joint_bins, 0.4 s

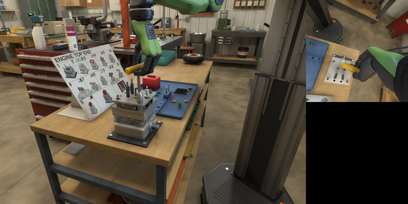R joints 54 -3 46 -101 -101, 636 -170 1092, 13 -56 -82, -19 80 -58, 14, tips 14 32 124, 21 60 125, 4 62 125, -12 63 122. Torso joints 924. Base. Camera 958 321 1240, -55 -72 -42, -79 61 -1

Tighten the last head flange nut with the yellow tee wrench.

128 128 129 128 134 1 128 127 129 128 130 129 128 128 128 128 128 128 128 128 128 128
